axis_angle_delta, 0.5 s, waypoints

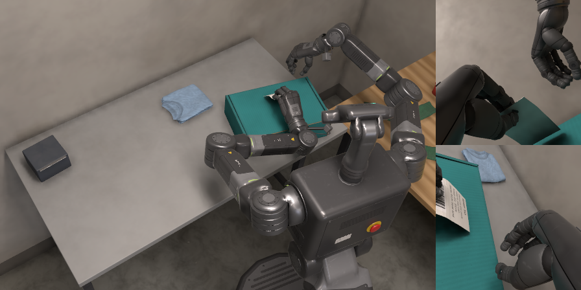R 603 -207 178, -2 4 -100, 65 76 2, 18, tips 15 31 124, 21 64 126, 4 65 125, -13 64 122, -27 66 109. L 515 -100 184, 89 -6 -45, -45 6 -89, 0, tips 15 -40 123, 20 -51 126, 4 -51 125, -12 -50 120, -27 -48 109. Base. Camera -537 655 1560, 54 -26 -80, -39 -92 3

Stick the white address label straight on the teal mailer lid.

right position: -0.6 2.7 -1.1; rotation: -0.52 0.19 -0.83 7.1; gripper: 0.9; thumb: 0.1 0.6 -0.2; index: 0.0 -0.6 -0.1; middle: -0.1 -0.3 -0.1; ring: 0.0 -0.3 0.0; little: 0.0 -0.2 0.0
left position: -1.5 0.1 -2.8; rotation: 0.15 0.99 0.08 0.6; gripper: 0.0; thumb: 0.1 -1.4 -0.5; index: 0.0 1.3 -0.6; middle: 0.0 0.5 -0.3
base: 0.0 0.0 0.0
